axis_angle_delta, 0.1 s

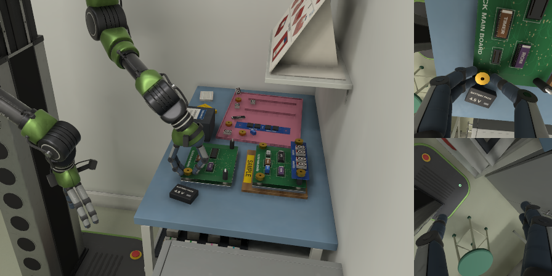R 146 -205 783, 26 -13 -96, 70 -65 28, 126, tips 0 -75 146, 12 74 147, -12 74 147. L 412 -41 843, -1 0 -100, 100 2 -1, 23, tips 0 21 145, 12 -19 146, -12 -20 147. Base. Camera 601 -959 1503, -13 85 -51, 99 16 2

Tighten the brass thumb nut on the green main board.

right position: 0.0 0.0 0.0; rotation: 0.89 0.45 0.05 0.1; index: 0.0 0.0 0.0; middle: 0.0 0.0 0.0
left position: 0.1 0.0 0.1; rotation: 0.01 -0.01 1.00 35.7; thumb: 0.0 -0.1 0.0; index: 0.0 0.1 0.0; middle: 0.0 0.1 0.0
base: 0.0 0.0 0.0
